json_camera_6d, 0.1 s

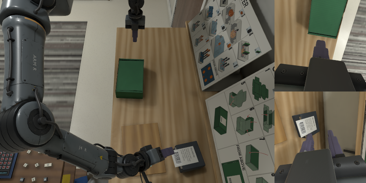R 118 245 806, 74 -1 67, 57 -52 -64, 36. L -12 -279 1068, -2 65 76, -100 -4 1, 0. Base. Camera 1831, 1 -51 -86
{"right": {"position": [0.118, 0.245, 0.806], "rotation": [-0.351, -0.857, 0.378, 0.573, -0.516, -0.637], "gripper": 0.036}, "left": {"position": [-0.012, -0.279, 1.068], "rotation": [-0.037, 0.761, -0.648, -0.999, -0.044, 0.005], "gripper": 0.000}, "base": [0.000, 0.000, 0.000]}

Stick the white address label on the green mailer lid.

{"right": {"position": [0.117, 0.256, 0.824], "rotation": [-0.350, -0.857, 0.379, 0.572, -0.516, -0.638], "gripper": 0.036}, "left": {"position": [-0.012, -0.268, 1.085], "rotation": [-0.037, 0.762, -0.647, -0.999, -0.043, 0.006], "gripper": 0.000}, "base": [0.000, 0.000, 0.000]}
